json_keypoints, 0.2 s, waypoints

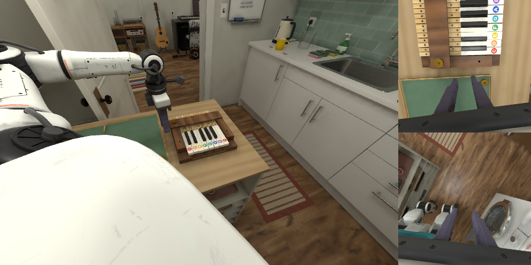R 310 -290 1075, 0 0 -100, -1 -100 0, 40. L 326 500 939, 0 0 -100, -29 -96 -1, 35. Base. Head 48 44. Camera 125 61 1353, 48 53 -70, 75 -67 0
{"right": {"points": [310.0, -290.4, 1195.0, 310.4, -260.0, 1075.1, 310.1, -319.8, 1074.8]}, "left": {"points": [325.6, 499.5, 1059.2, 318.1, 473.7, 939.1, 333.9, 526.4, 939.4]}, "base": [0.0, 0.0, 0.000], "head": [0.842, 0.771]}

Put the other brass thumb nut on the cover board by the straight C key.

{"right": {"points": [309.9, -290.5, 1195.0, 310.4, -260.0, 1075.1, 310.0, -319.8, 1074.8]}, "left": {"points": [303.9, 484.2, 1059.2, 304.2, 456.4, 939.3, 303.0, 511.5, 939.2]}}
